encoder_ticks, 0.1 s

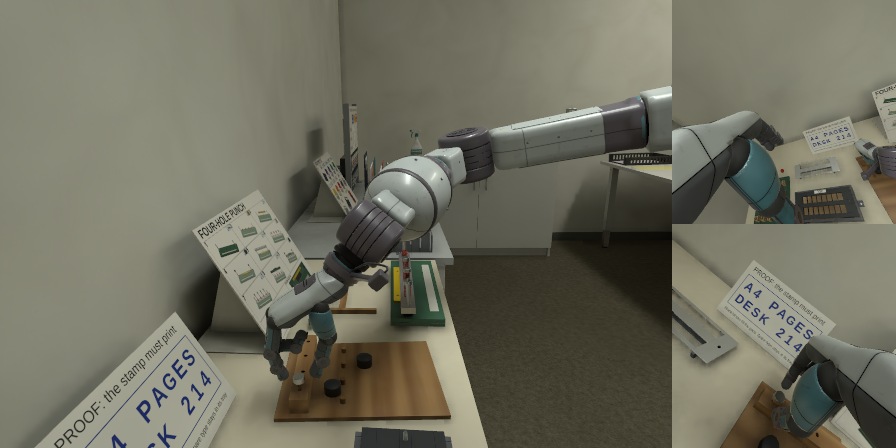R joints 104 31 -92 85 44 -62 67, 896 -72 71, 4 0 -100, 100 -1 4, 17, tips 21 32 153, 23 85 155, 9 54 93. L joints 136 41 -71 99 76 -103 61, 725 148 589, 0 0 -100, -99 -12 0, 119, tips 22 14 152, 30 -130 154, 6 -130 154. Torso joints 448. Camera 868 541 479, -7 -96 -26, -100 8 -4
3237,2398,1005,3010,2550,1343,2815,17,21,32,153,23,85,155,9,54,93,3601,2510,1239,3179,2916,875,2738,119,22,14,152,30,-130,154,6,-130,154,448

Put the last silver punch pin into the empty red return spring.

3236,2397,998,3007,2546,1350,2820,17,21,32,153,22,85,155,9,54,93,3601,2509,1239,3178,2916,875,2737,119,22,14,152,30,-130,154,6,-130,154,447
